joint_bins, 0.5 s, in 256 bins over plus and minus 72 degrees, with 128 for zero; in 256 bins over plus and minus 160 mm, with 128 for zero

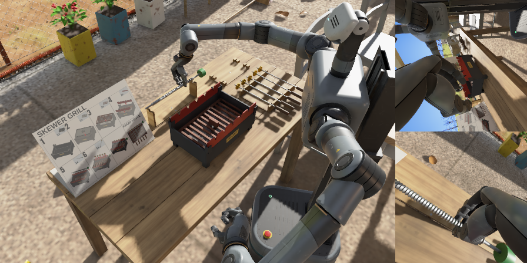R joints 63 54 -50 66 -111 83 -124, 655 -221 131, -30 28 -91, 78 -48 -40, 9, tips 17 31 124, 24 57 125, 6 56 125, -13 56 121. L joints 22 125 -75 83 8 100 -21, 359 523 261, 67 -48 -57, 56 83 -4, 34, tips 17 -22 123, 26 -72 125, 6 -72 125, -13 -40 66. Torso joints 611. Base. Camera 322 1004 1165, 14 -66 -73, -98 -20 -1

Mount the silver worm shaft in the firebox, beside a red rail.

130 122 134 114 152 151 119 0 128 128 128 128 128 128 128 128 128 128 128 128 128 128 128 128 128 128 128 92 128 128 128 128 128 128 128 128 128 128 128 128 128 128 128 128
